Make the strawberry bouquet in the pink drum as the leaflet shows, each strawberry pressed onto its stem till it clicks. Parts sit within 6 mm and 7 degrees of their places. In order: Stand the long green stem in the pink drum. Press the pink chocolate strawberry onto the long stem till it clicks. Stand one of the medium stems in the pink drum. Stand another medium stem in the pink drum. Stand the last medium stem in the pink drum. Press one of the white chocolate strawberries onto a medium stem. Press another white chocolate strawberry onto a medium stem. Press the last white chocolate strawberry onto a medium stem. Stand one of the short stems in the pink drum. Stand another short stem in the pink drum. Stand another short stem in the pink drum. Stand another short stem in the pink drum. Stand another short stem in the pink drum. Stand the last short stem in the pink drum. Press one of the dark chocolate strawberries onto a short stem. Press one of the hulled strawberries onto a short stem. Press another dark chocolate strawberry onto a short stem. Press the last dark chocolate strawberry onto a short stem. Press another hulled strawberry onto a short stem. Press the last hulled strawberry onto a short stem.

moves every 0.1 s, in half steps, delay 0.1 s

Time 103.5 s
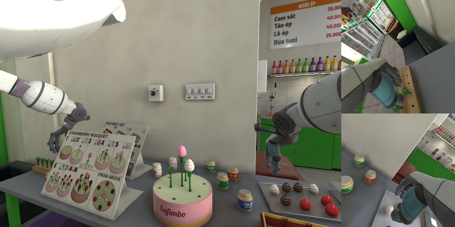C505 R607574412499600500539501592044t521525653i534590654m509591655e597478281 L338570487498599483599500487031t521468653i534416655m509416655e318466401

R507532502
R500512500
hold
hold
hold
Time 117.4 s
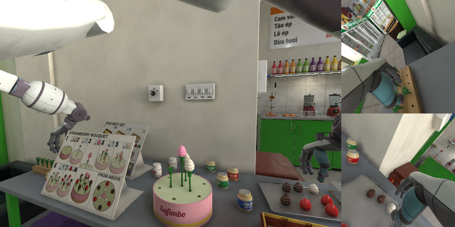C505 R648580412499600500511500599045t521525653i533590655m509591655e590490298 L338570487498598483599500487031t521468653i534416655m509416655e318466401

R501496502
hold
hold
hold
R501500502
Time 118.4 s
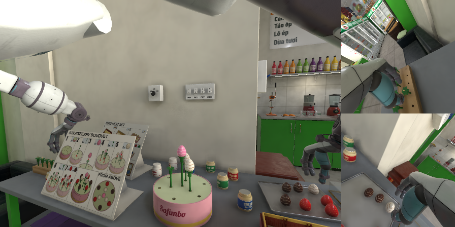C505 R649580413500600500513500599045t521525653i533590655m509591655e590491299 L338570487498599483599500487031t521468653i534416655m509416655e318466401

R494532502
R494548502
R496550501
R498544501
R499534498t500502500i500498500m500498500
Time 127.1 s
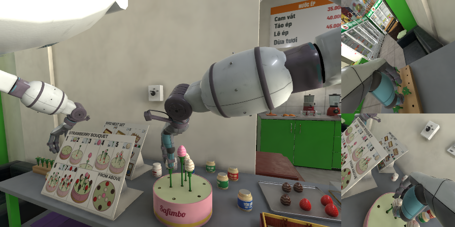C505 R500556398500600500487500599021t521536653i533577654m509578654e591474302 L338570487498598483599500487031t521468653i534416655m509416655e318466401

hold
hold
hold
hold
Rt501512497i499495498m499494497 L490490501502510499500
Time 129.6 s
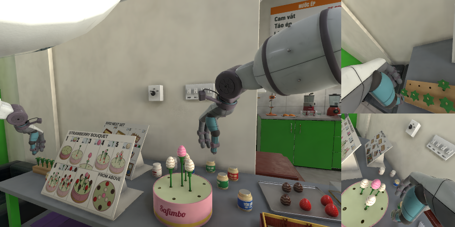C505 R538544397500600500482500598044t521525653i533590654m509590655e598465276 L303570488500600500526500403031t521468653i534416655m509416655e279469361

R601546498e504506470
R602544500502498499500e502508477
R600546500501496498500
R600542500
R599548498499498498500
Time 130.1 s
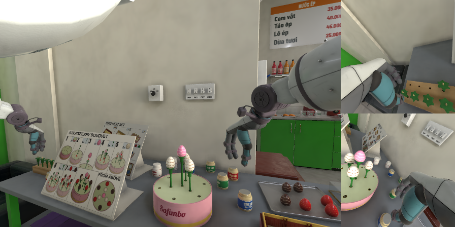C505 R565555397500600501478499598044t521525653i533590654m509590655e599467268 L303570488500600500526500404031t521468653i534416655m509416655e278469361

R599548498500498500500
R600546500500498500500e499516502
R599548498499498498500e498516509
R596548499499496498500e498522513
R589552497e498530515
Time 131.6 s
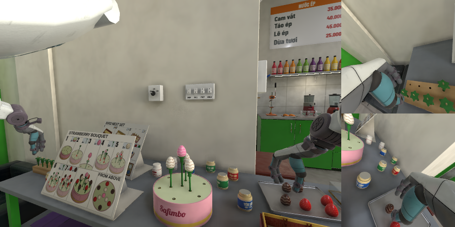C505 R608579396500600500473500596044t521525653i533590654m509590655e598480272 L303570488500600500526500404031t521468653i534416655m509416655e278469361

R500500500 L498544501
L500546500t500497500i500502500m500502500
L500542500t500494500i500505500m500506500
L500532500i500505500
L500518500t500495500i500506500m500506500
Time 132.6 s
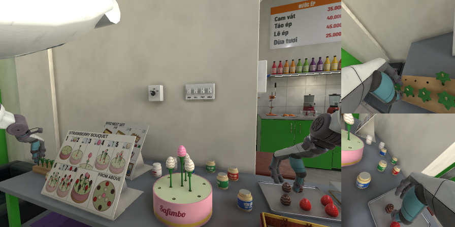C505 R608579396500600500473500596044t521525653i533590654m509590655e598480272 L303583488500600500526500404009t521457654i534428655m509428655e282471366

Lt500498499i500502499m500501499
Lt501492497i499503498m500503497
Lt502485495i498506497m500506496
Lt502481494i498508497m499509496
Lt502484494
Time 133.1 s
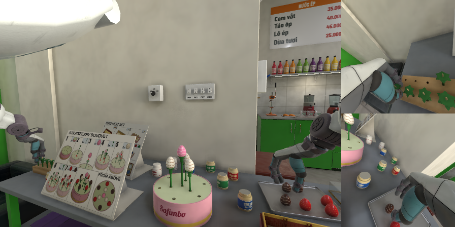C505 R608579396500600500473500596044t521525653i533590654m509590655e598480272 L303583488500600500526500404003t522454653i534430654m509430654e282471366

Lt501485495
L501498498i498508497
L499484498
L500468500m500507497
L502450499
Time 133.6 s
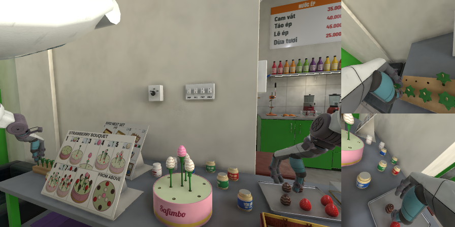C505 R608579396500600500473500596044t521525653i533590654m509590655e598480272 L303581488500600500527500404001t521453652i533431654m508431654e281471365

L502440499
L500428500
L499422498
L498410501
L498398501500502500500
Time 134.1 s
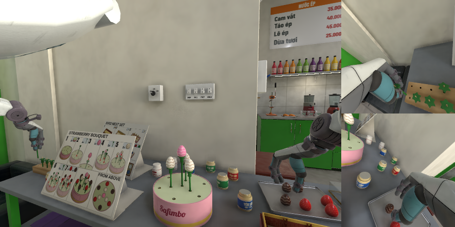C505 R608579396500600500473500596044t521525653i533590654m509590655e598480272 L303563487500600501526501404001t522452652i533431654m508431654e277469359

L500392500500506500500
L500390500500510500500
L502386499500510500500
L508384498500512500500
L528388490500514500500
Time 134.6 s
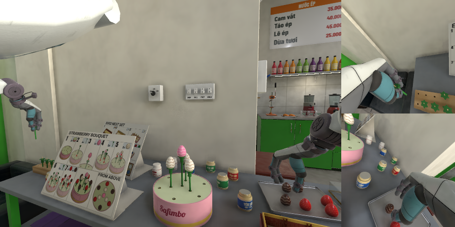C505 R608579396500600500473500596044t521525653i533590654m509590655e598480272 L303534487500600501520501402001t522452652i533431654m508431654e273467352

L553398481500514500500
L583420470500514500500
L609442460500514500500
L624468454500514500500
L630486454500514500500
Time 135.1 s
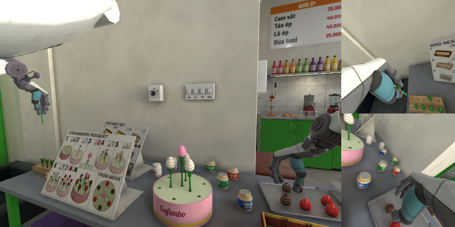C505 R608579396500600500473500596044t521525653i533590654m509590655e598480272 L323512480500600503507503400001t522452652i533431654m508431654e272466349

L632500453500514500500
L632504452498514501500t500487495
L632506452498514501500
L632506452500514500500e520488540
L632508452500514500500e523480543
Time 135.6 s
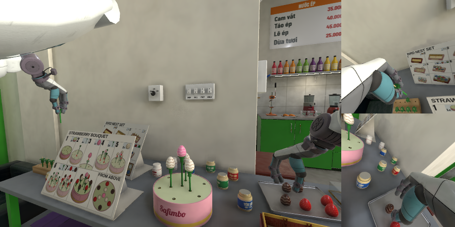C505 R608579396500600500473500596044t521525653i533590654m509590655e598480272 L357512467499600503495503400001t521452652i533431654m508431654e275465355

L632506452499516498500e529478550
L630510452500516500500e534476555
L630508452500514500500
L632500452500514500500
L631508450500514500500e558472571
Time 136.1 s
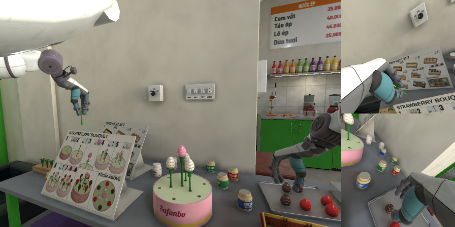C505 R608579396500600500474499596044t521525653i533590654m509590655e598480272 L391513455499600505482504402001t521452652i533431654m508431654e283459368

L630508452500514500500e565472573
L630504452500514500500e574472575
L632506452500516500500e582476576
L632504452500516500500e588476574
L629506450500514500500e596478572
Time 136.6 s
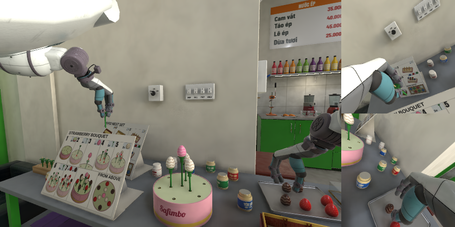C505 R608579396500600500473500596044t521525653i533590654m509590655e598480272 L426515442499600505469505405001t521452652i533431654m508431654e302452388

L629504450500514500500e603476568
L629506450500514500500e613480565
L630508452502514499500e617484560
L630512452502514499500e622490554
L629512450502516499500e623492546
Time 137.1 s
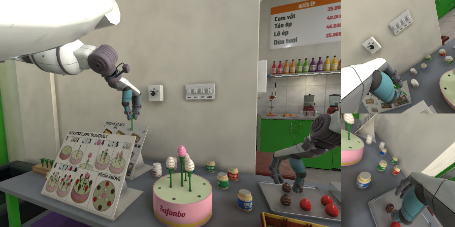C505 R608579396500600500473500596044t521525653i533590654m509590655e598480272 L460517429499600506457505410001t521452652i533431654m508431654e331447406

L625530451500516500500e626504541
L618546455500514500500e622516533
L600572463500514500500e603536526
L577590471502514499500e585550519
L544610481502514499500e554564514
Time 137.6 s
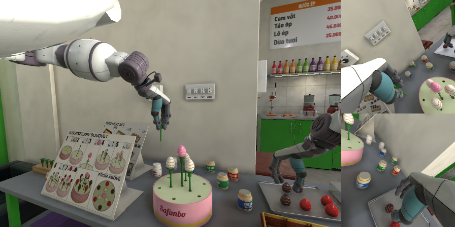C505 R608579396500600500474500596044t521525653i533590654m509590655e598480272 L491529418498600507445505416001t521452652i533431654m508431654e363449416

L521618492502512499500e527570509
L504606499e512566505
L498594501501504498500e507558502
L496574499
L499546502t500487496m500508496
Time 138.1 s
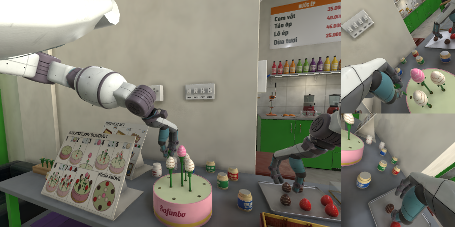C505 R607579396500600500473500596044t521525653i533590654m509590655e598480272 L495556416498600508439505421001t521452652i533431654m508431654e373465419

L499524502
L498510501
hold
hold
hold
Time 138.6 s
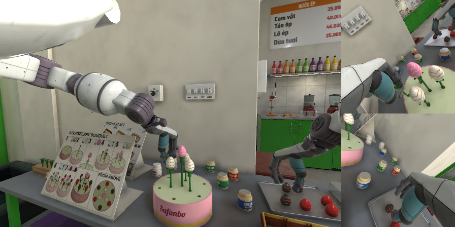C505 R608579396500600500473500596044t521525653i533590654m509590655e598480272 L495560416499600508439506421001t521453652i533431654m509431654e373469419

L502504499
L502508499
L502510501
L501508502
L500510500
L500510500
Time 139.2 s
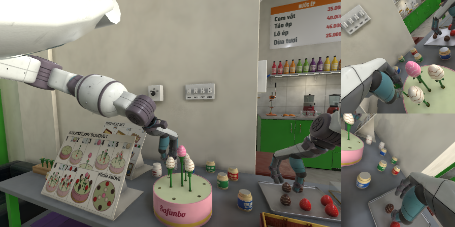C505 R608579396500600500473500596044t521525653i533590654m509590655e598480272 L495562416499600508439506421001t521453652i533431654m509431654e373471419

L500512500
L500512500e506500500
L500512500e506500500
L500510500
L498512501
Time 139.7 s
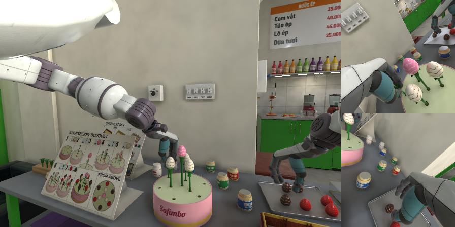C505 R608579396500600500473500596044t521525653i533590654m509590655e598480272 L495565416499600508439506421001t521453652i533431654m509431654e374472419

L498512501
L500510500
L500510500
L500510500
L500512500
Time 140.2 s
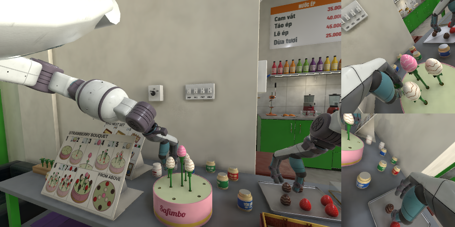C505 R608579396500600500473500596044t521525653i533590654m509590655e598480272 L495568416499600508439506421001t521453652i533431654m509431654e374474419

L500510500
L500510500
L500510500
L500512500
L500512500
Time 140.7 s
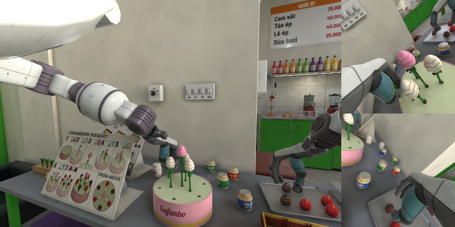C505 R608579396500600500473500596044t521525653i533590654m509590655e598480272 L495571416499600508439506421001t521453652i533431654m509431654e374476418

L500512500
L500510500
L500510500e508500500
L500510500
L502510499
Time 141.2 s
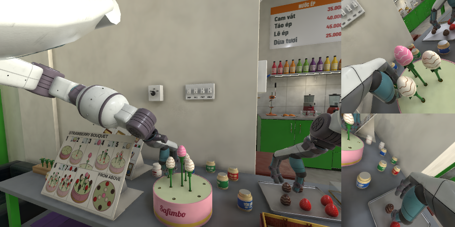C505 R608579396500600500473500596044t521525653i533590654m509590655e598480272 L495574416499600508439506421001t521453652i533431654m509431654e375478418

hold
L500500500
hold
hold
hold
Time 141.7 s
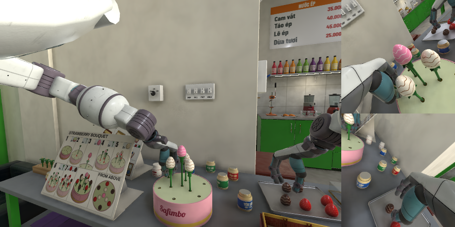C505 R608579396500600500473500596044t521525653i533590654m509590655e598480272 L495574416499600508439506421001t521453652i533432654m509431654e375478418

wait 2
L500502500t499491497i500504498m499506497
Lt500497499i500501499m500502499
Lt500501500i500499500m500499500
hold
L500502500t500501500i499499500m500499500
L500500500t500501500i500499500m500499500
L500490500t500503500i500496500m500496500
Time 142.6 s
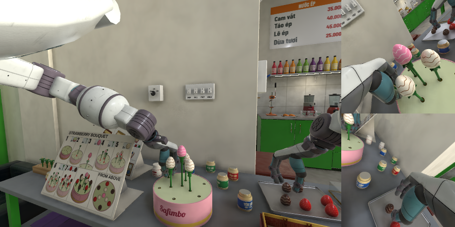C505 R608579396500600500473500596044t521525653i533590654m509590655e598480272 L495575416499600508439506421004t521455652i533430654m509430654e375478418

L500476500t500508500i500491500m500490500
L500464500t500511500i500487500m500485500
L500456500t500510501i500490501m500489501e499470502
L500440500m500495501e496458501
L500424500501498502500e492450502
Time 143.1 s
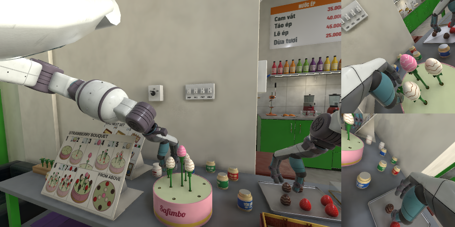C505 R608579396500600500473500596044t521525653i533590654m509590655e598480272 L495567416499600508439506421029t521466653i533417654m509416654e374474419

L498402501e489438499
L494390500498496501500e483434499
L482380509498494501500e467428495
L462390513498494501500e449434490
L434404525498494501500e420444483
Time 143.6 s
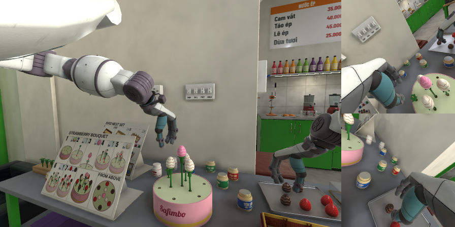C505 R608579396500600500473500596044t521525653i533590654m509590655e598480272 L493539417499600508442506419031t521468653i533416655m509416655e369458418

L411424532498494501500e400458477
L392450537498492501500e383474471
L385464542498492499500e377486463
L384480544498494501500e375498457
L382486545498494501500e379504449
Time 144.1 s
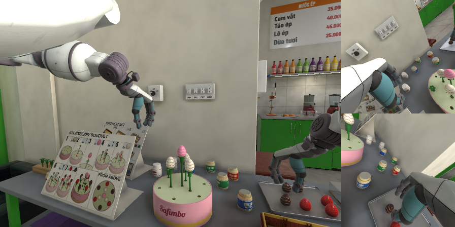C505 R608579396500600500473500596044t521525653i533590654m509590655e598480272 L467524426499600507447505415031t521468653i533416655m509416655e343449411

L381492543498492501500e382510445
L381494543498492501500e387514439
L381494543498492501500e394516435
L379494543498492501500e398516429
L379498543498494501500e406520427
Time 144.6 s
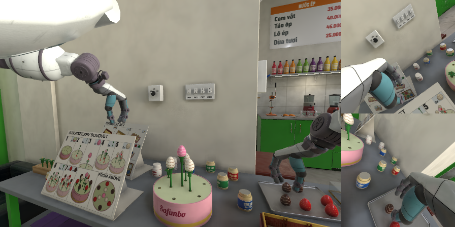C505 R608579396500600500473500596044t521525653i533590654m509590655e598480272 L436521437499600505453504412031t521468653i533416655m509416655e312452396

L382492545498494501500e416520426
L381494543498492501500e423524427
L381494543498492501500e428522425
L379498543498492501500
L382490545500494500500
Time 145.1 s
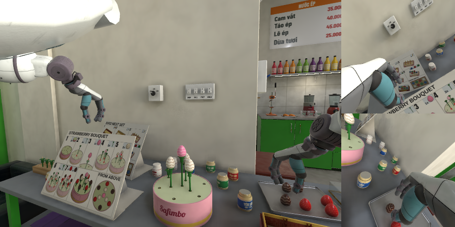C505 R608579396500600500473500596044t521525653i533590654m509590655e598480272 L404520448499600503458503409031t521468653i533416655m509416655e290458376

L379498541498494501500
L381496541498492501500
L381494543500492500500
L381500543500492500500
L381508543500492500500
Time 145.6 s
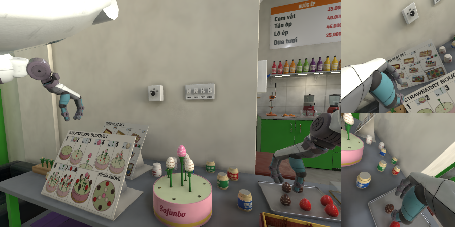C505 R608579396500600500473500596044t521525653i533590654m509590655e597479272 L373519459500600502464502407031t521468653i533416655m509416655e277464359

L385522542498494501500
L393542539498494501500
L406564534500492500500e491514477
L432588524500492500500e497514488
L459606516500492500500e502510501
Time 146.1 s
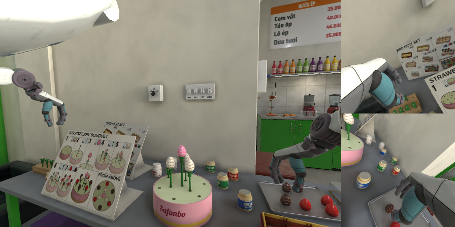C505 R608579396500600500473500596044t521525653i533590654m509590655e598480272 L345530469500600501470501405031t521468653i533416655m509416655e272467349

L484614509500494500500
L497618503500494500500
L502614499
L504602499
L504582499
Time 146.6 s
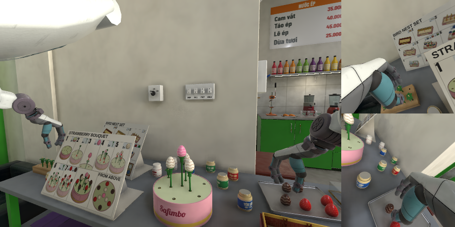C505 R608579396500600500473500596044t521525653i533590654m509590655e598480272 L341559471500600500474500403031t521468653i533416655m509416655e274469353

L501560498
L501530498
L502510499
hold
hold
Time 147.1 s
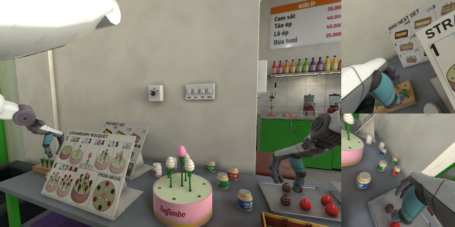C505 R608579396500600500473500596044t521525653i533590654m509590655e598480272 L342570470500600500474500403031t521468653i533416655m509416655e276470357

L498518501
L499534502
L501548502
L502552501t501497500i500502500m500502500
L500546500t501494500i500505500m500505500
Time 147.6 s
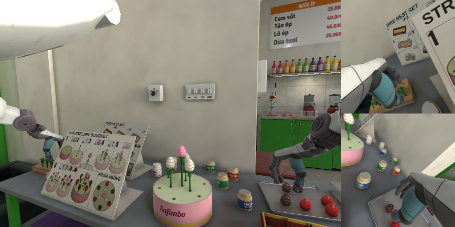C505 R608579396500600500473500596044t521525653i533590654m509590655e598480272 L342577471500600500474500403031t521468653i533416655m509416655e277470359

L500534500t501494500
L502520499t500495500i500505500m500505500
L499512498t500495500i500505500m500505500
Lt500495500i500505500m500505500
Lt500495500i500505500m500505500
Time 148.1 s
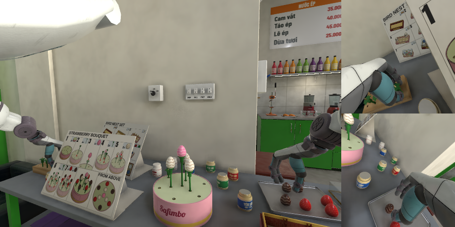C505 R608579396500600500473500596044t521525653i533590654m509590655e598480272 L341584470500600500474500403016t522460654i533423655m509423655e279472362

Lt500495500i500505500m500505500
Lt500495500i500505500m500505500
Lt500495500i500506500m500505500
Lt499500500i500504500m500506500
Lt500493497i499503498m500503498
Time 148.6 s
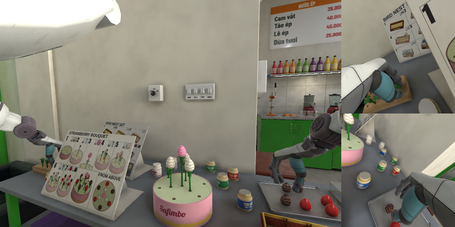C505 R608579396500600500473500596044t521525653i533590654m509590655e598480272 L341584471500600500474500403004t522455654i534430655m509430655e279472362

Lt501486495i499505497m500505497
Lt502482494i499505497m500505496
Lt501487496m500505497
L502498499t501489496
L502484499
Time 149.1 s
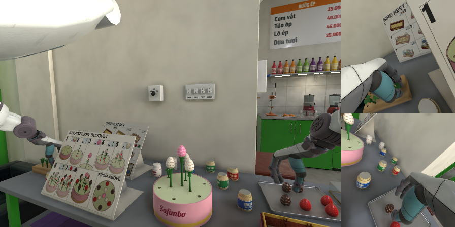C505 R608579396500600500473500596044t521525653i533590654m509590655e598480272 L341584471500600500474500403001t522452653i534431654m509430654e279472362

L501468502i499505499
L500450500
L499438498
L499428498
L500422500t501488496m499506497
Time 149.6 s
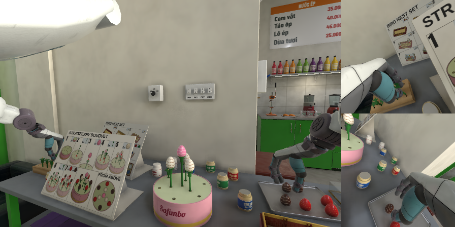C505 R608579396500600500473500596044t521525653i533590654m509590655e598480272 L341572471500600500474501403001t522452652i534431654m509430654e277470358

L500410500i498505498
L498398501499502498500t501486496i498506498m499507497
L500390500499510498500t501485495i498507497
L500388500499518498500t501484495m499508497
L500386500500522500500
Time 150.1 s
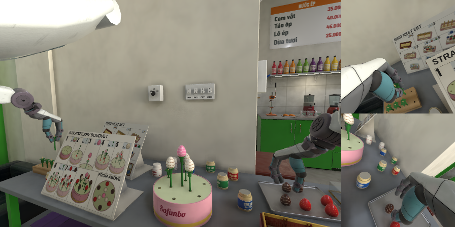C505 R608579396500600500473500596044t521525653i533590654m509590655e598480272 L341547471501600501470501405000t522452653i533431654m509430654e273468351

L504388499500524500500
L525394493499524498500t501486495
L546404487499522498500
L574424481500524500500
L597448474500524500500
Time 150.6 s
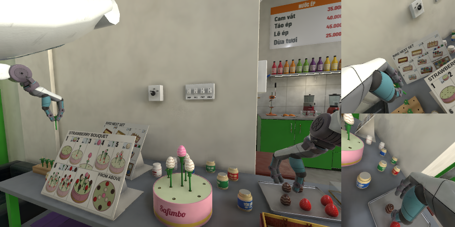C505 R608579396500600500473500596044t521525653i533590654m509590655e598480272 L348519469502600501451502413000t522451653i533431654m508431654e272466349

L610472470500524500500
L611488468499524498500
L613500467499524498500e521490544
L613508465499522498500e526486547
L615510467499522498500e531484551
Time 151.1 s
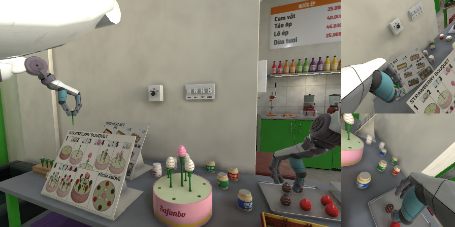C505 R608579396500600500473500596044t521525653i533590654m509590655e598480272 L376514460502600501433503426000t522451653i533431654m508431654e277465358

L615516465500524500500
L615512467501524498500
L613512467501524498500
L613512465501524498500
L613512467501524498500e553488562
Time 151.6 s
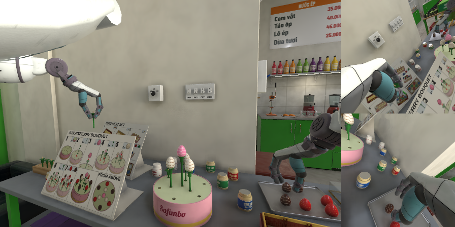C505 R608579396500600500473500596044t521525653i533590654m509590655e598480272 L407517451503600502419503442000t522451653i533431654m508431654e286462372

L613512467501522498500e558486562
L613510467502522499500e561488561
L613512465500524500500e566492562
L613510465501524498500e572492561
L611518466501524498500e578498561
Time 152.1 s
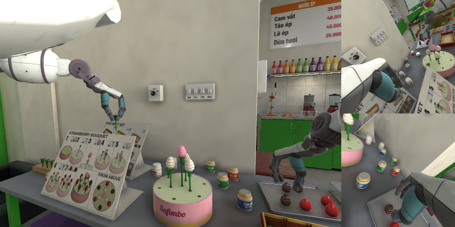C505 R608579396500600500474500596044t521525653i533590654m509590655e598479272 L437520443504600502408504460000t522451653i533431654m508431654e302459389

L613510467501524498500e581496558
L613510465502522499500e587498556
L613512465502522499500e590500553
L613512465501524498500e595502549
L613512467501524498500e596504545
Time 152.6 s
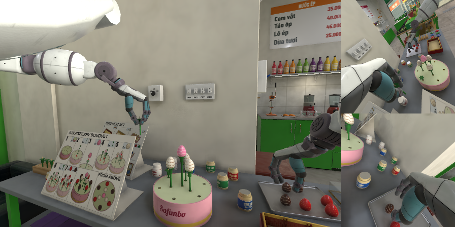C505 R608579396500600500473500596044t521525653i533590654m509590655e598480272 L466524434504600502402505481000t522451653i533431654m508431654e325458405

L613512467501524498500e601508541
L611516466502522499500e602510537
L609522466502522499500e603516531
L607532467503522497500t500486495e601522525
L602546471503524497500e599532519
